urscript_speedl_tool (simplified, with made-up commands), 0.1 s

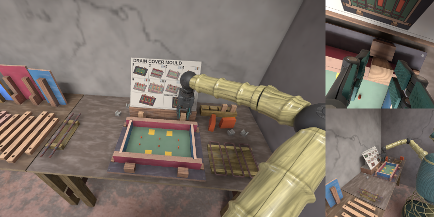R 136 613 637, 0 100 2, 100 0 -8, 43. Base. Camera 1492, 2 67 75, 100 -3 0

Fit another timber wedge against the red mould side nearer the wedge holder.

speedl(in_tool([0.002, 0.002, -0.022, 0.00, 0.00, 0.00]), a=5)
rq_move(158)
set_base([0.000, 0.000, 0.00])
